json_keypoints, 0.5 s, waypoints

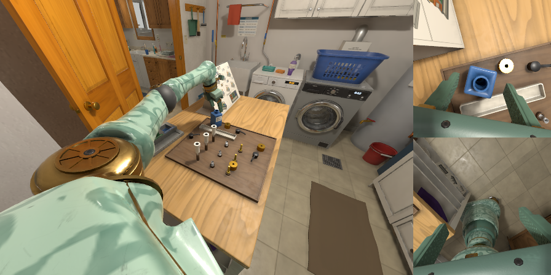R 432 -115 260, 0 0 -100, 0 -100 0, 110. L 584 621 130, 33 0 -94, -4 -100 -1, 70. Base. Head 55 39. Camera 129 70 489, 45 63 -63, 82 -57 0
{"right": {"points": [431.9, -114.8, 380.3, 432.0, -49.9, 260.3, 432.0, -179.9, 260.4]}, "left": {"points": [544.1, 621.0, 243.3, 582.5, 575.8, 129.8, 585.8, 665.5, 130.7]}, "base": [0.0, 0.0, 0.000], "head": [0.959, 0.683]}

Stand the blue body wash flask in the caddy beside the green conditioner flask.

{"right": {"points": [432.0, -114.7, 380.3, 432.1, -49.8, 260.2, 432.2, -179.8, 260.4]}, "left": {"points": [544.9, 621.4, 197.1, 582.3, 575.5, 83.6, 587.7, 665.1, 84.5]}, "base": [0.0, 0.1, 0.000]}
